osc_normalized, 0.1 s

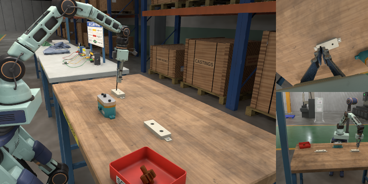R 528 260 91, -11 0 -99, 15 -99 -2, 5. Base. Camera 373 -1008 431, 20 93 -31, 98 -21 0

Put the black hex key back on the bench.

[0.009, 0.000, 0.062, 0.000, 0.000, 0.000, 1.00, 0.000, 0.000, 0.000]
